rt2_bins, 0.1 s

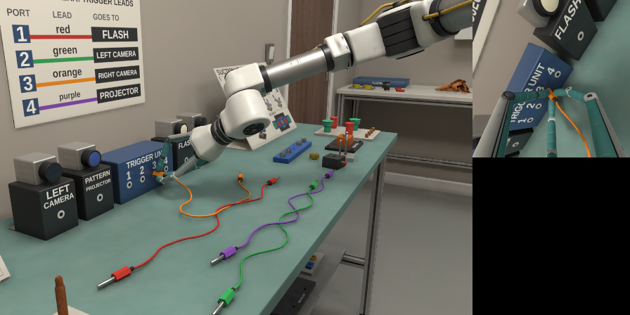R 804 -24 44, 78 24 -58, -55 -17 -82, 11, tips 0 -10 198, 10 6 199, -11 8 200. Base. Camera -27 539 371, 68 -67 -28, -70 -71 0

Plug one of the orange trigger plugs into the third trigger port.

0 128 128 128 128 128 128 237 128 127 128 128 129 128 127 129 128 128 128 128
